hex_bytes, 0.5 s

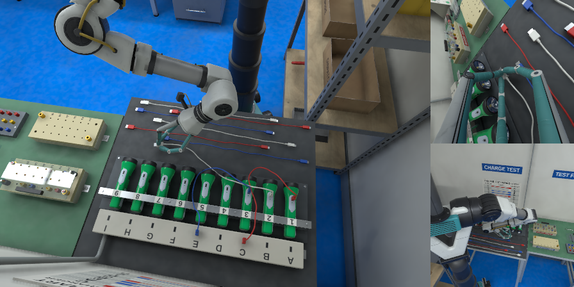R -187 756 351, -71 69 -12, 68 72 12, 6, tips 0 -3 198, 11 2 198, -13 6 199. Base. Camera 1594, 0 91 42, 100 0 0

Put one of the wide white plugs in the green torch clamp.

6C58B36E27F949D4B3FFF8007F380F80080080080C8027FD800800800
